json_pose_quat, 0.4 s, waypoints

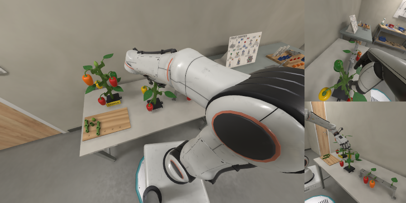R 540 68 321, 34 5 -94, 14 -99 0, 30, tips 21 30 176, 22 103 178, 9 61 99, -14 57 88, -30 56 81. Base. Camera 14 150 801, 60 -6 -80, -9 -100 0
{"arm": {"position": [0.540, 0.068, 0.321], "rotation": [0.015, -0.982, -0.070, -0.173], "gripper": 0.030, "thumb": [0.021, 0.030, 0.176], "index": [0.022, 0.103, 0.178], "middle": [0.009, 0.061, 0.099], "ring": [-0.014, 0.057, 0.088], "little": [-0.030, 0.056, 0.081]}, "base": [0.000, 0.000, 0.000]}

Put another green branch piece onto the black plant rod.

{"arm": {"position": [0.512, 0.123, 0.330], "rotation": [-0.001, -0.980, -0.098, -0.171], "gripper": 0.031, "middle": [0.009, 0.062, 0.103], "ring": [-0.014, 0.057, 0.094], "little": [-0.030, 0.056, 0.084]}}
